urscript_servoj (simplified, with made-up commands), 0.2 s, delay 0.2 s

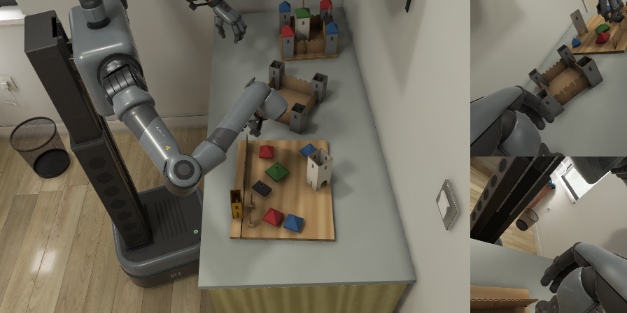R joints 16 65 -21 119 108 -86 -87, 410 -207 130, 8 15 -99, -59 81 8, 21, tips 16 28 123, 25 66 125, 6 66 125, -13 40 67. L joints 38 96 -50 132 86 -36 1, 488 231 192, 1 0 -100, -67 74 -1, 45, tips 17 -16 123, 26 -78 124, 6 -78 124, -15 -78 121. Torso joints 700. Base. Camera 155 -1202 1232, 13 63 -77, 95 -29 -8
right: servoj([0.2769, 1.1283, -0.3728, 2.0722, 1.8769, -1.5001, -1.5270])
right: rq_move(199)
right: set_thumb([0.016, 0.028, 0.123])
right: set_index([0.025, 0.066, 0.125])
right: set_middle([0.006, 0.066, 0.125])
right: set_ring([-0.013, 0.040, 0.067])
left: servoj([0.6560, 1.6837, -0.8812, 2.3109, 1.5031, -0.6339, 0.0102])
left: rq_move(135)
left: set_thumb([0.017, -0.016, 0.123])
left: set_index([0.026, -0.078, 0.124])
left: set_middle([0.006, -0.078, 0.124])
left: set_ring([-0.015, -0.078, 0.121])
set_torso([0.700])
set_base([0.000, 0.000, 0.0000])

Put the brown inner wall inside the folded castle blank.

right: servoj([0.2526, 1.1749, -0.3562, 2.0585, 1.9088, -1.6486, -1.8331])
right: set_index([0.025, 0.065, 0.124])
right: set_middle([0.006, 0.066, 0.124])
left: rq_move(134)
left: set_ring([-0.016, -0.079, 0.121])
set_base([0.000, 0.000, -0.0004])
